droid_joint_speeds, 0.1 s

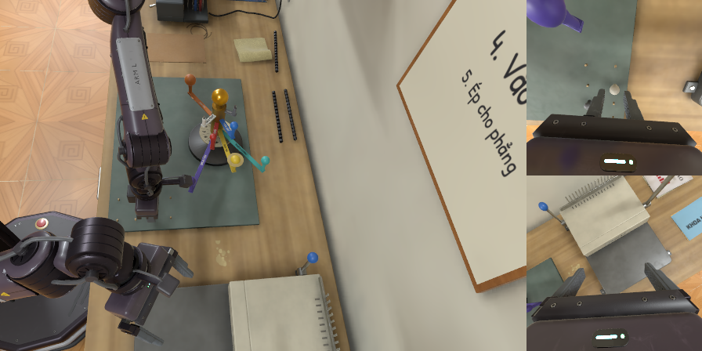R joints 20 7 -21 100 -1 -91 29, 596 -126 281, 48 -5 -88, -10 -99 0, 110. L joints 73 24 -115 80 -56 -10 -16, 448 120 62, -1 0 -100, 30 -95 0, 34. Torso joints 901. Base. Camera 672 -252 984, 3 52 -85, 96 22 16

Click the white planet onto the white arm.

[0.00, 0.00, 0.00, 0.01, 0.00, 0.00, 0.00, 0.00, -0.16, -0.09, -0.06, -0.25, 0.16, 0.01, -0.13, 0.69, 0.000, 0.000, 0.000, 0.00]
